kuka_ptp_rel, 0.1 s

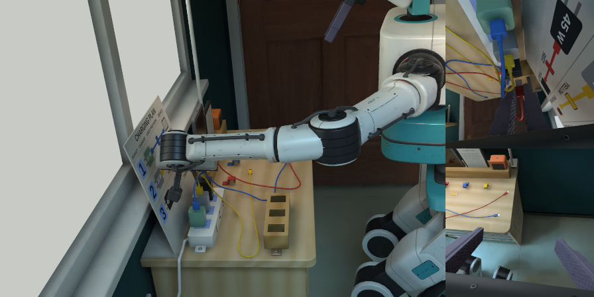R joints 119 81 -66 137 -65 95 -125, 327 -250 277, 46 23 -85, 19 -97 -16, 128. L joints 91 69 -96 64 146 -78 89, 534 369 123, 22 -77 -60, 97 23 6, 15. Torso joints 235. Camera 34 1361 709, 36 -82 -44, -93 -35 -10

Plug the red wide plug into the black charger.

L: PTP_REL {A1 -1.02, A2 -0.39, A3 0.23, A4 -1.38, A5 1.66, A6 -1.30, A7 -0.47}
L: GRIP(0.0)
